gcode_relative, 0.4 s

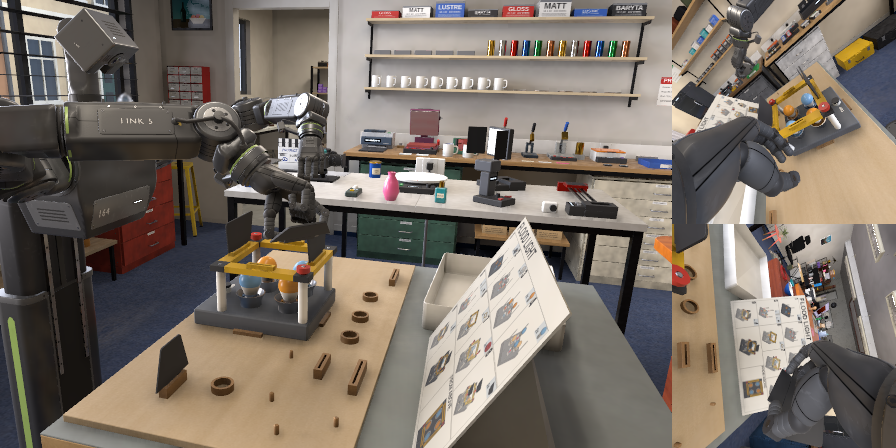R 639 -286 261, 33 -39 -86, 85 52 9, 25, tips 14 13 91, 14 65 91, 5 38 53, -9 36 47, -18 35 43. L 493 196 249, 0 0 -100, -27 96 0, 19, tips 13 -24 104, 20 -55 105, 5 -55 105, -8 -34 56, -18 -33 50. Base. Camera 860 -964 476, -23 94 -26, 97 25 3

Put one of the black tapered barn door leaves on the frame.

T1 G91 G1 X-13.4 Y15.9 Z8.1 A-12.4 B-5.9 C9.4 S10.5
T2 G91 G1 X-0.1 Y-3.0 Z34.5 A-0.2 B0.3 C5.9 S19.5
